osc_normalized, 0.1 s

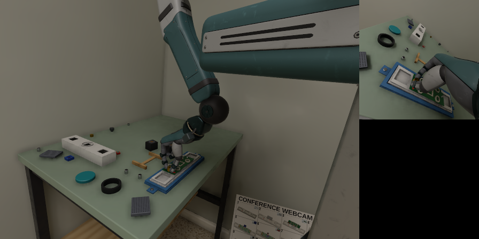R 324 113 838, 0 5 -100, 96 28 1, 2, tips 17 34 124, 16 58 125, 6 44 71. Base. Camera -108 387 1133, 79 -55 -26, -55 -83 8

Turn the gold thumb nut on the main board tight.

[0.000, -0.007, -0.002, 0.201, -0.005, -0.251, 1.00, 0.000, 0.000, 0.000, 0.000, 0.000, 0.000, 0.000, 0.000, -0.007, 0.000, 0.000, 0.000]
